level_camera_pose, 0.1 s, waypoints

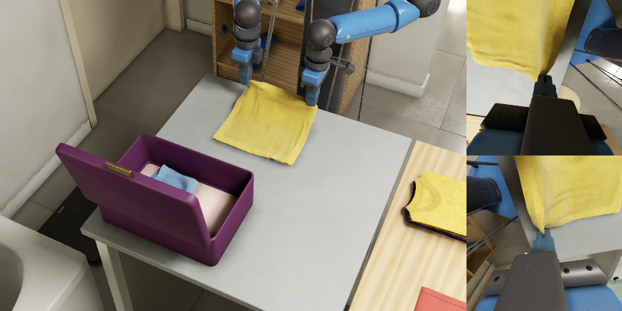R 32 1143 1352, -2 100 -3, -45 -3 -89, 4. L 220 1143 1258, -1 100 -3, 45 3 89, 4. Base. Camera 1225, 0 74 67, 100 0 0
R508786588498600497455497411004 L555786564499600497545503589004 B500500500

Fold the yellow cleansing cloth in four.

R508784589496600494455493411004 L556784566498600496545505589004
